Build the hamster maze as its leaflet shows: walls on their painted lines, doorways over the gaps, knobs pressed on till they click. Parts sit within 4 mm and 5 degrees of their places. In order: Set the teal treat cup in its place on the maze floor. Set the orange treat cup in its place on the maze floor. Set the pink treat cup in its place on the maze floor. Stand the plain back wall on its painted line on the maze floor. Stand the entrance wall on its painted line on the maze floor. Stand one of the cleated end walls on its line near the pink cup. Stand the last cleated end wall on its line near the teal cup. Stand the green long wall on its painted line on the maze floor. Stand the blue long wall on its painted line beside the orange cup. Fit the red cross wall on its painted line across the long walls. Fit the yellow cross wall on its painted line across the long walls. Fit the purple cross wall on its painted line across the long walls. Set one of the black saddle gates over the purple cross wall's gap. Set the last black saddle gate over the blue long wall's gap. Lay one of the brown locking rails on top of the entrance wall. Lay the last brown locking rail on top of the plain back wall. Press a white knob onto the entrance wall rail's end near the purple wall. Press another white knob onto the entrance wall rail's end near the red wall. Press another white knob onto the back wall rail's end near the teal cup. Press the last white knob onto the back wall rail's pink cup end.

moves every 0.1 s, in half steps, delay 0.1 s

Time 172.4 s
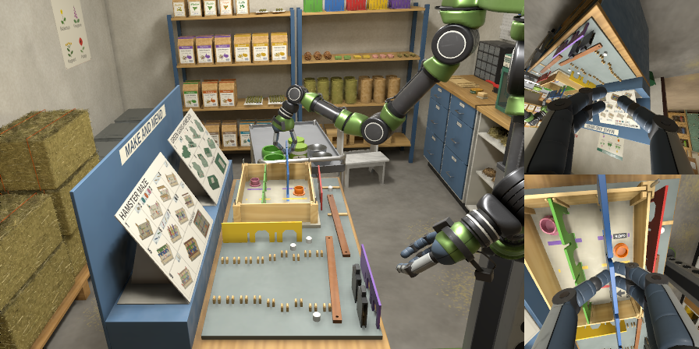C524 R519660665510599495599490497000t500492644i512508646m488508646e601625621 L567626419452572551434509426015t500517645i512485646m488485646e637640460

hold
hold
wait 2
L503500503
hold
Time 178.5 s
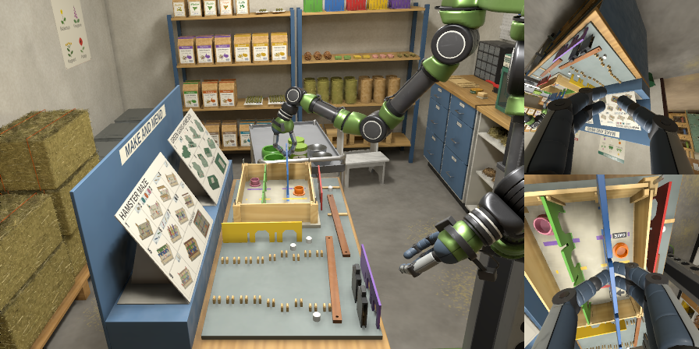C524 R519663666512599491599488497000t500492644i512508646m488508646e600624623 L567626419453573550433508426015t500517645i512485646m488485646e637640461

R503512500
R503514500
R501514499
R503512500
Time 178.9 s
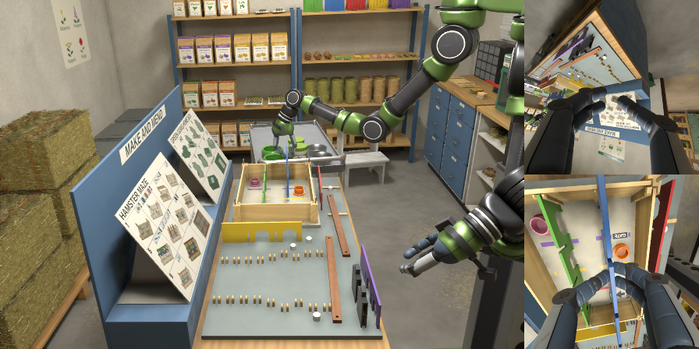C524 R519666666512599490599488497000t500492644i512508646m488508646e601624623 L567626419453573550433508426015t500517645i512485646m488485646e637640461

R501510501
R501508501503500500500
R501508499
R503508497506500500500
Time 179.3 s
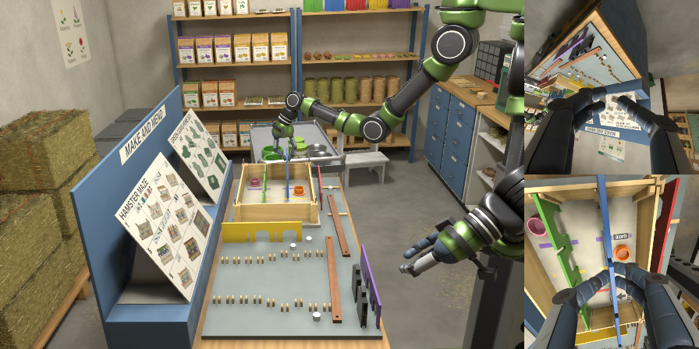C524 R519668666512599491599488497000t500492644i512508646m488508646e601624623 L567626419453573550433508426015t500517645i512485646m488485646e637640461

R502508496506500500500
R503510494506500500500
R502512496
R502512496503500500500
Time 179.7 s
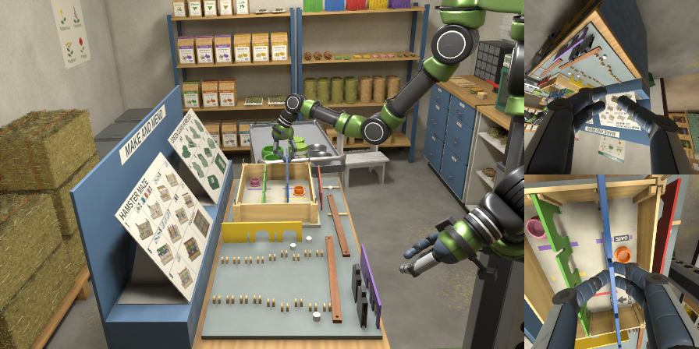C524 R519670666512599494599488496000t500492644i512508646m488508646e602626621 L567626419453573550433508426015t500517645i512485646m488485646e637640461

R501508499
R501506499
hold
hold
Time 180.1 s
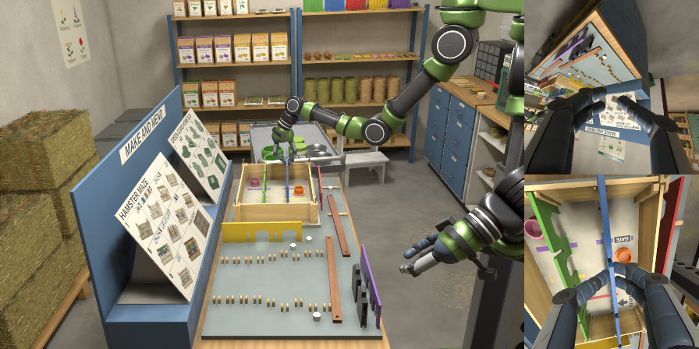C524 R519672666512599496599488496000t500492644i512508646m488508646e602626621 L567626419453573550433508426015t500517645i512485646m488485646e637640461

hold
Rm500469480
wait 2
R503508500
R504522499500500503500
R504538499
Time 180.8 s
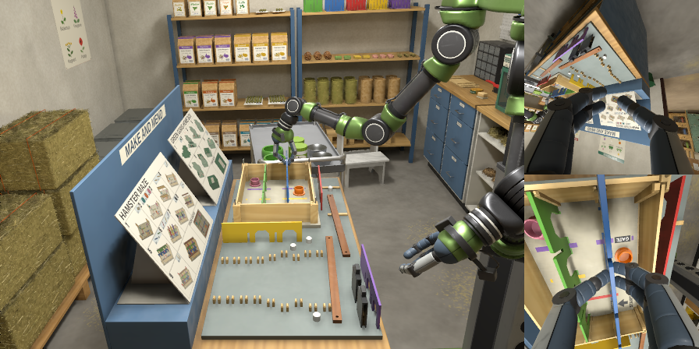C524 R519673666512599496599488496000t500492644i512508646m488508646e602626620 L567626419453573550433508426015t500517645i512485646m488485646e637640461

R503548500
R503552500
R503552500
R503544500
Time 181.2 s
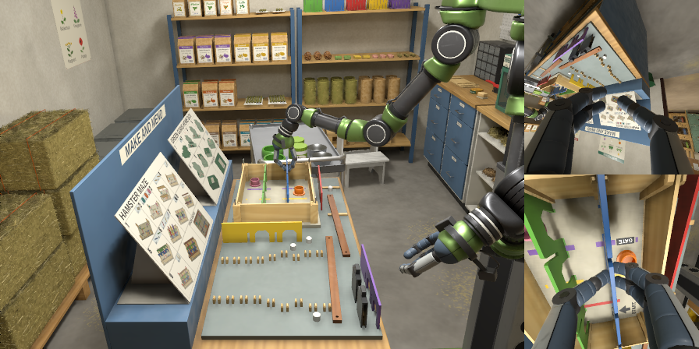C524 R519682665511599496599489496000t500492644i512508646m488508646e603627620 L567626419453573550433508426015t500517645i512485646m488485646e637640461

R501534499
R501520499
R501510499
hold
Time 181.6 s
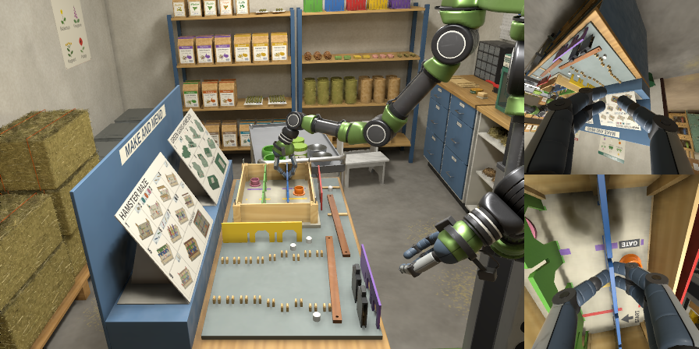C524 R519688666511599496599489496000t500492644i512508646m488508646e603627620 L567626419453573550433508426015t500517645i512485646m488485646e637640461

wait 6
Rt500515492i500484492m500483491
R503498500t500501500i500499500m500499500
Rt500499500i500501500m500501500
Rt500498500i500503500m500503500
Rt500497499i500503499m500503499
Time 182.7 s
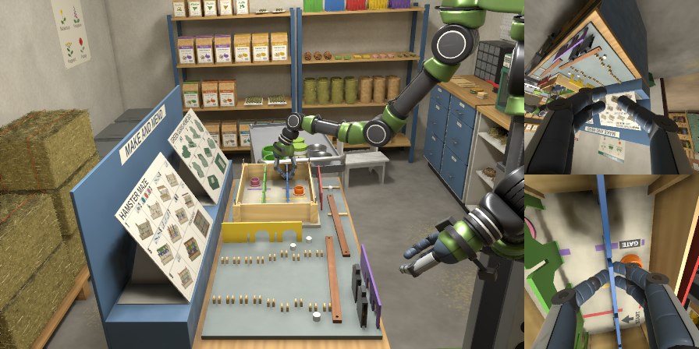C524 R519688665511599496599489496003t500489645i512510646m488510647e603627620 L567626419453573550433508426015t500517645i512485646m488485646e637640461

hold
Ri500502500m500502500
R501494499t500499501i500502501m500502501
R501482499t500498501i500502501
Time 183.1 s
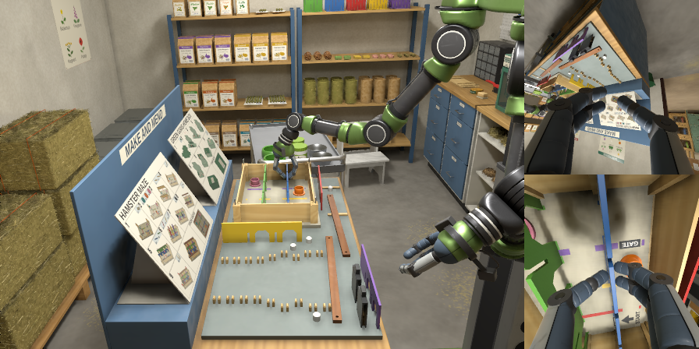C524 R519688666511599495599489496008t500487644i512512645m488512646e603627620 L567626419453573550433508426015t500517645i512485646m488485646e637640461

R503468500m500502500
R508448500m500501500
R517438500500500503500i500501500
R541448500501500513500
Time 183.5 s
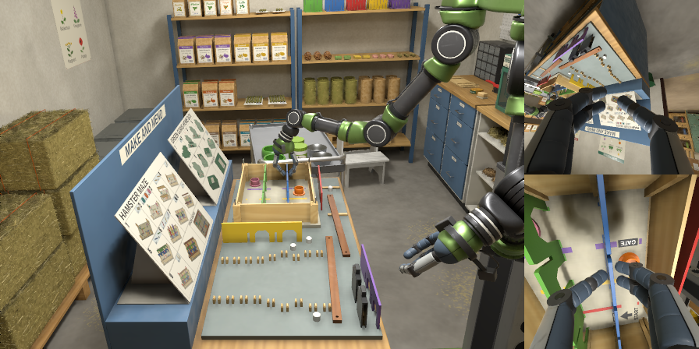C524 R520684665511599496599489496011t500485645i512513646m488514646e603627620 L567626419453573550433508426015t500517645i512485646m488485646e637640461

R572468498504502521500
R613488498505502531500
R640496497506504538500
R649510497506504541500
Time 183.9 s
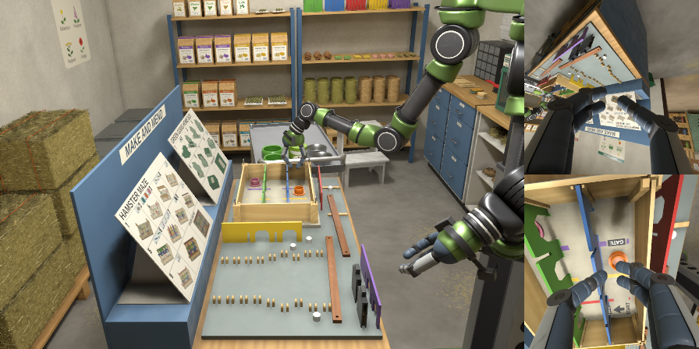C524 R533677666497600498600503495012t500485645i512514646m488514646e623637611 L567626419453573550433508426015t500517645i512485646m488485646e637640461

R637522497506504538500
R602530497505502528500
R565530499504502519500
R533522500
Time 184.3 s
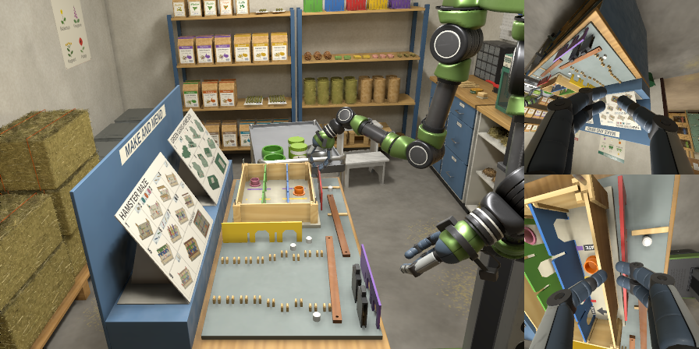C524 R554680665475597501597525494012t500485645i512514646m488514646e641643598 L568626419453573550433508426015t500517645i512485646m488485646e637640461

R517514500501500504500
hold
hold
L506498500499500501500
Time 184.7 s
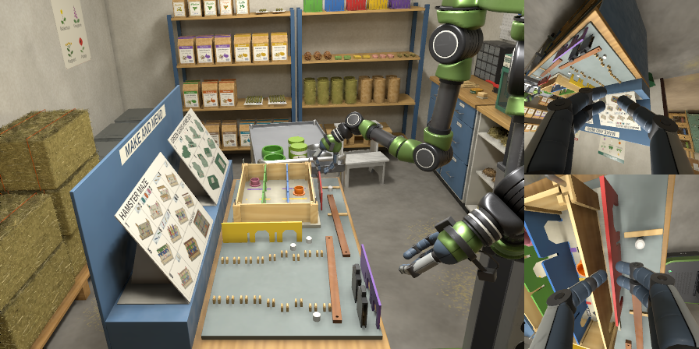C524 R557682665472596502596528494012t500485645i512514646m488514646e643643596 L567626419453573550433508426015t500517645i512485646m488485646e637640461

hold
R503500500 L503500500
hold
hold
hold
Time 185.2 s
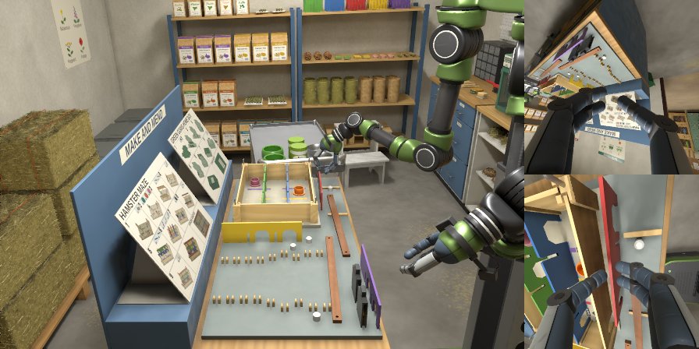C524 R557683665472596502596528494012t500485645i512514646m488514646e643643596 L567626419453573549433507426015t500517645i512485646m488485646e637640461

R500508500
R496518501
R490534501
R489544502
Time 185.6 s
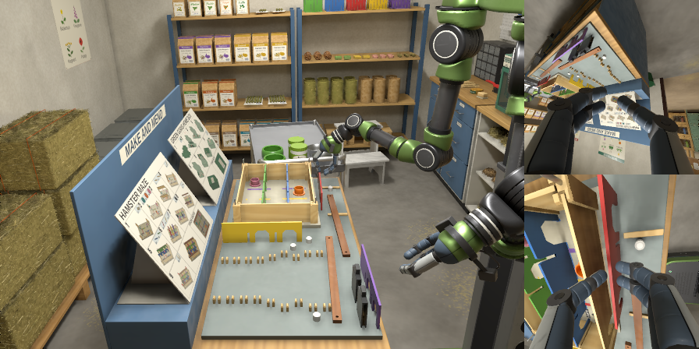C524 R556685665472596502596528494012t500485645i512514646m488514646e643643597 L567626419453573550433507426015t500517645i512485646m488485646e637640461

R489544502
R493534501
R496518501
R500506500
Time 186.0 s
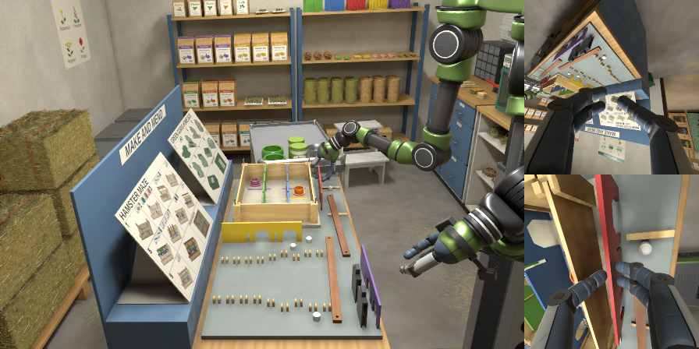C524 R554692666472596502596528494012t500485645i512514646m488514646e642643597 L567626419453573550433507426015t500517645i512485646m488485646e637640461

hold
hold
R503498500499500490500t500504500i500496500m500495500
R503498500498500483500
R501496501497500473500i500496500
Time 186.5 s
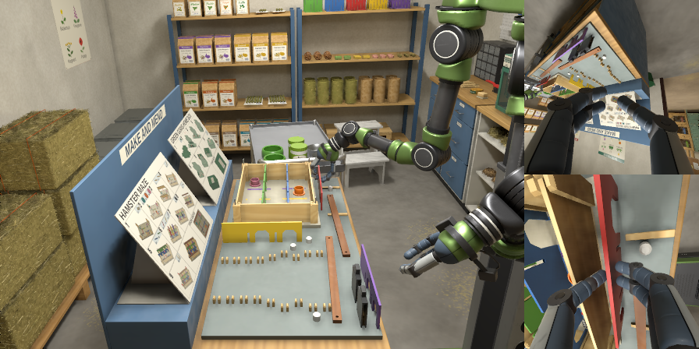C524 R554692666475597502597525494009t500487645i512513646m488512647e642643598 L567626419453573550433507426015t500517645i512485646m488485646e637640461

R503496500497500467500t500504500i500495500m500495500
R503494500497500465500t500499500m500500499
R503496500497500465500i500498500m500501500
R503496500497500467500t500513494i500490495m500489495
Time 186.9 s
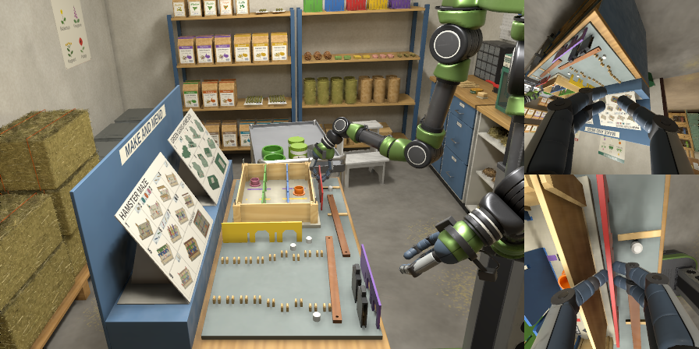C524 R555692666497600500600503494005t500487645i512509647m488510646e635641603 L567626419453573550433507426015t500517645i512485646m488485646e637640461

R504494502498500472500t500527485i500481490m500479490 L503498500
R503496500499500482500t500534477i500473484m500472484
R503496500i500473484
R503498500t500531479
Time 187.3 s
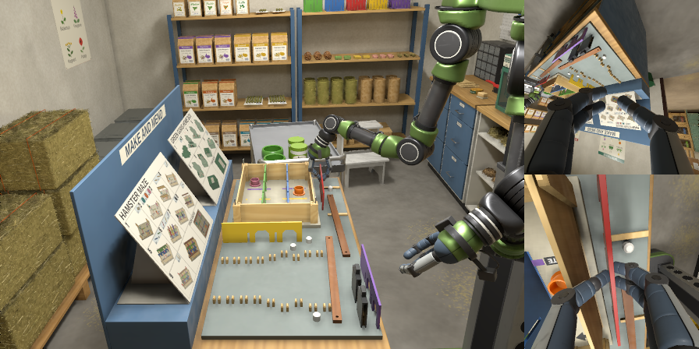C524 R556692666510600499599490494000t500492643i512508646m488508646e631640606 L567626419453573549433507426015t500517645i512485646m488485646e637640461

Rm500472484
Rt500530480
R500496500
R500486500
R501470499
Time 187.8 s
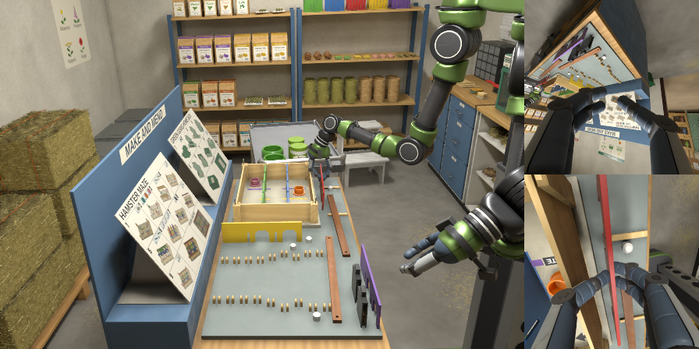C524 R556691666510599499599490493000t500492643i512508646m488508646e631640607 L567626419453573549433507426015t500517645i512485646m488485646e637640461

R503440500
R503414500
R499392499500498500500
R495386494500494500500
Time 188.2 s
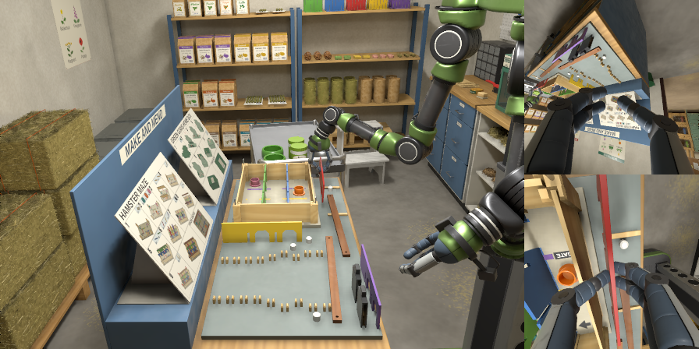C524 R555678666510600499599490494000t500492643i512508646m488508646e629640608 L567626419453573549433507426015t500517645i512485646m488485646e637640461

R479386484500482500500
R465392472499468499500
R447414459499454499500
R435438449499444499500
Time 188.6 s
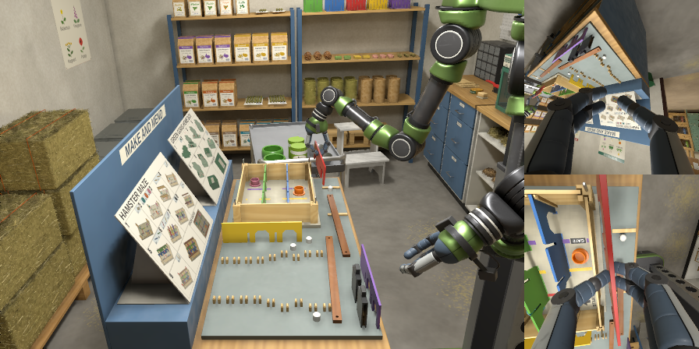C524 R550659661510599501599490510000t500492643i512508646m488508646e622637612 L567626419453573549433507426015t500517645i512485646m488485646e637640461

R425466441497436500500
R423484438499432501500
R420496438499432501500
R420498438499432501500
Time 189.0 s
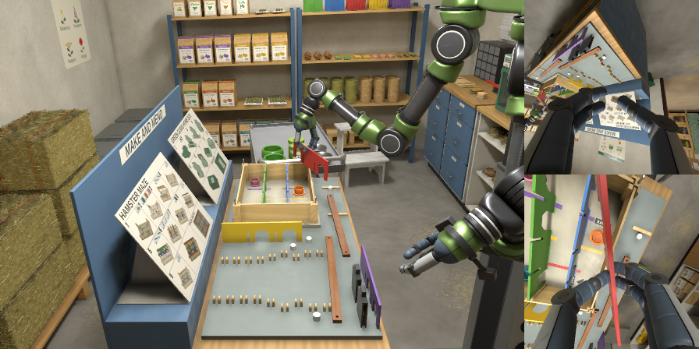C524 R538655652509599504589490544000t500492643i512508646m488508646e615634614 L567626419453573549433507426015t500517645i512485646m488485646e637640461

R423498438497432500500
R423498438499432501500
R423498438499432501500
R423498438499432501500
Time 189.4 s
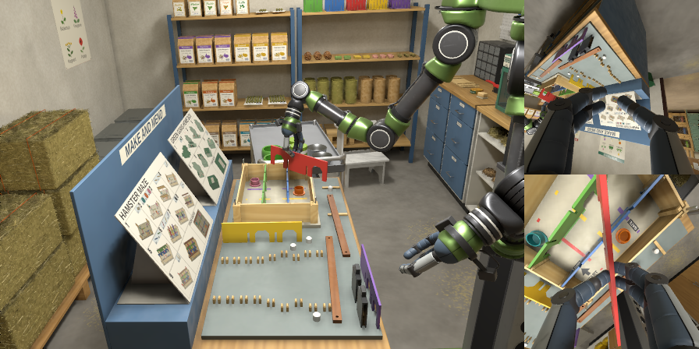C524 R522655640507599507559490580000t500492643i512508646m488508646e601628614 L567626419453573549433507426015t500517645i512485646m488485646e638640461

R421496440500434500500
R424498440500434500500t500529481m500471483
R429508446500440500500
R441518452499446501500
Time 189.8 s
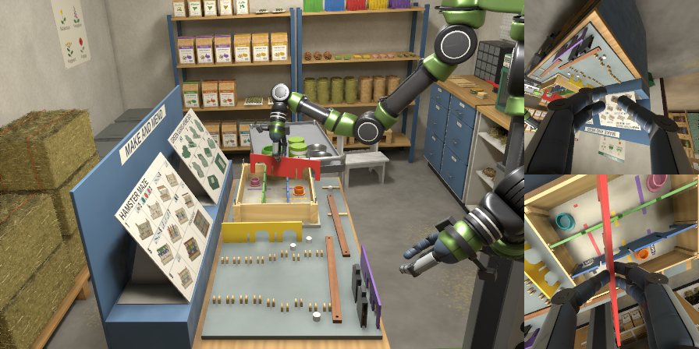C524 R509655630504599510528490596000t500492643i512508646m488508646e592622613 L567626419453573549433507426015t500517645i512485646m488485646e638640461

R457524466499462501500
R474522478499474501500
R488516490
R495508494500494500500
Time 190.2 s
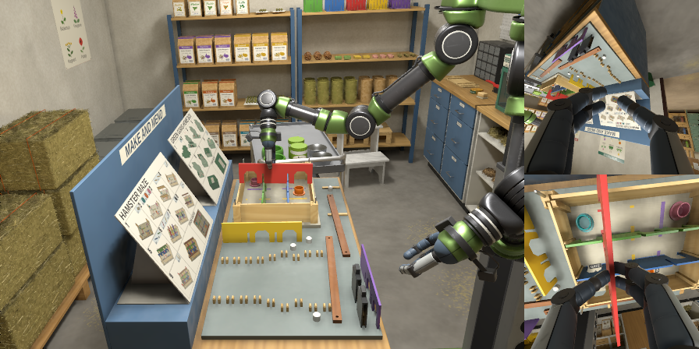C524 R501659624502600510505490599000t500492643i512508646m488508646e584615611 L567626419453573550433507426015t500517645i512485646m488485646e638640461

hold
R501500499500498500500
hold
hold
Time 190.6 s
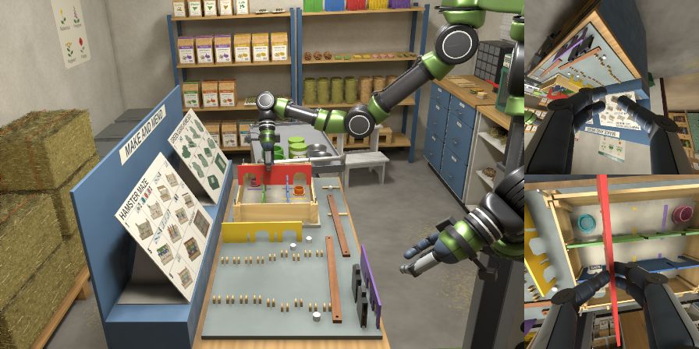C524 R501660624502600510503490599000t500492643i512508646m488508646e583614611 L567626419453573549433507426015t500517645i512485646m488485646e638640461

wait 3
R506500500503500503500
R508504500505500506500
R511510500508500509500
R511512500510500510500
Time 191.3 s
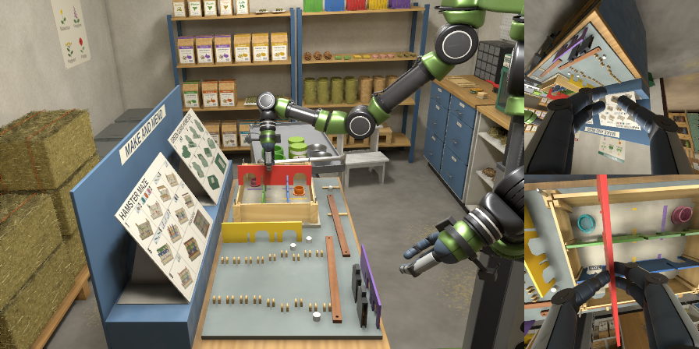C524 R501661624500599511503489599000t500492643i512508646m488508646e584616610 L567626419453573549433507426015t500517645i512485646m488485646e638640461

R508510500
R506508500
R503510500
R501514501
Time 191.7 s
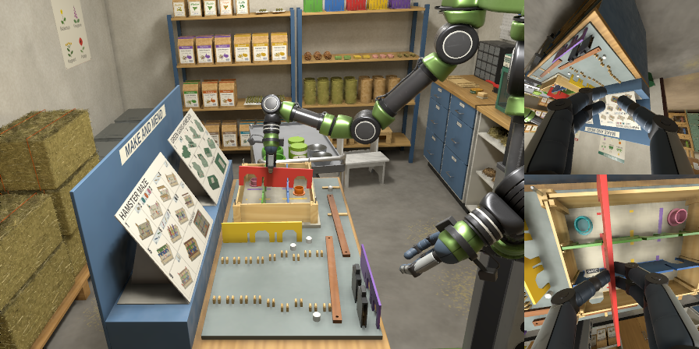C524 R502663624496599515504485599000t500492643i512508646m488508646e587619609 L567626419453573550433507426015t500517645i512485646m488485646e638640461

R501514501t500529482i500472483m500471482
R503514500
R503512500
R503510500501500499500
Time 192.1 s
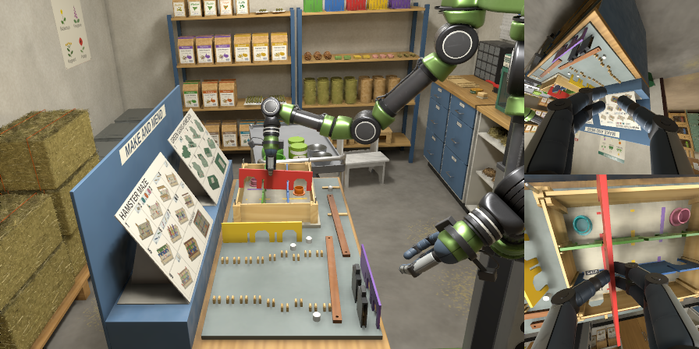C524 R502666624496599515504485599000t500492644i512508646m488508646e588620609 L567626419453573550433507426015t500517645i512485646m488485646e638640461

R503510500500500497500
R501512499500500494500
R500514500499500493500
R497512500499500493500
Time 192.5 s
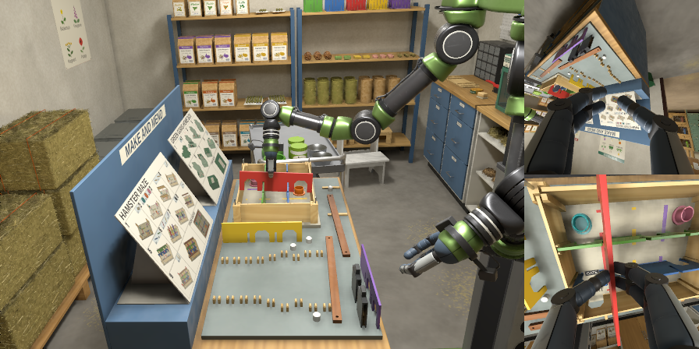C524 R502668624498599515503485599000t500492644i512508646m488508646e586618609 L567626419453573550433507426015t500517645i512485646m488485646e638640461

R496514501500500494500
R496514501500500494500
R499514501
R501510501
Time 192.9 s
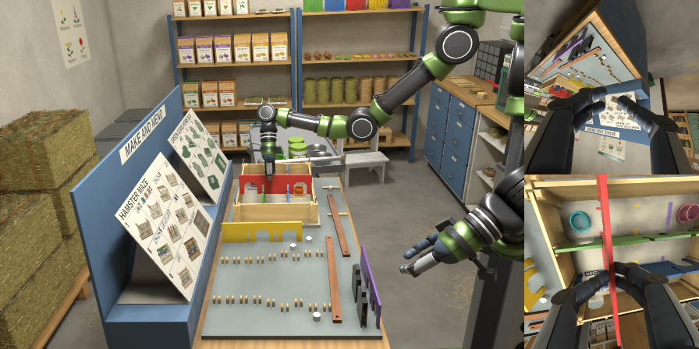C524 R501671624502599515503485599000t500492644i512508646m488508646e584616609 L567626419453573550433507426015t500517645i512485646m488485646e638640461

hold
R503502500
hold
hold
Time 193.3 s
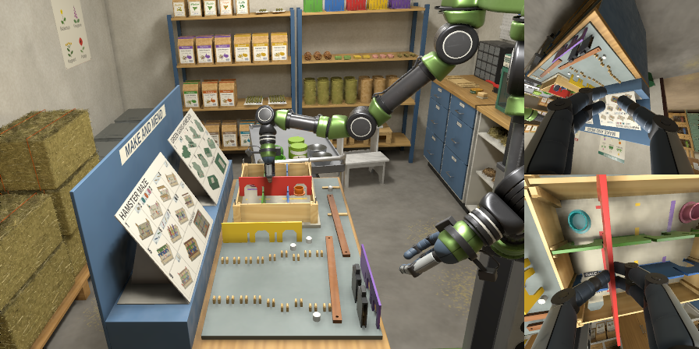C524 R501672624503599515503485599000t500492644i512508646m488508646e584616609 L567626419453573550433507426015t500517645i512485646m488485646e638640461

hold
hold
Rm500470481
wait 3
R503498500499500499500
R503508500
R503522500
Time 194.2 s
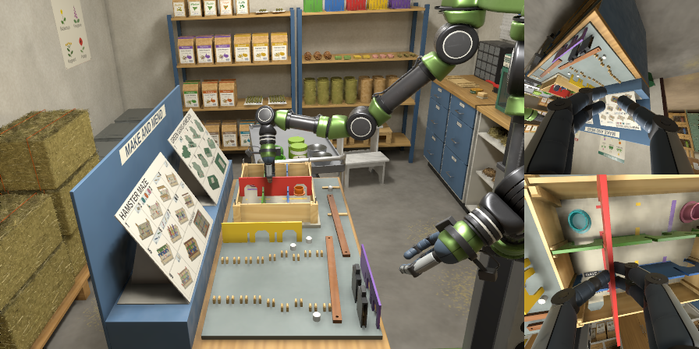C524 R501673624503599515503485599000t500492644i512508646m488508646e584616609 L567626419453573550433507426015t500517645i512485646m488485646e638640461

R503538500
R503548500
R503552500
R503552500
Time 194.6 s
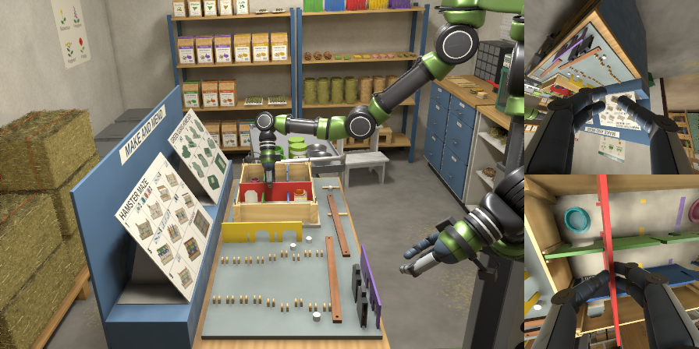C524 R501680624504599515503485599000t500492644i512508646m488508646e583615609 L567626419453573550433507426015t500517645i512485646m488485646e638640461

R503546500t500528483
R503534500
R503520500
R501510499
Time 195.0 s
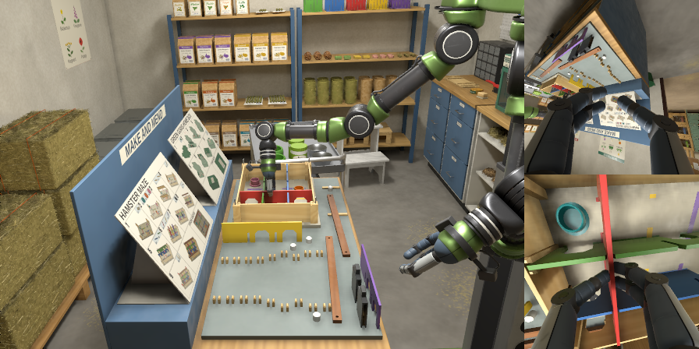C524 R501688624504599514503485599000t500491644i512508646m488507646e582614610 L567626419453573550433507426015t500517645i512485646m488485646e638640461

hold
hold
R503500500
hold
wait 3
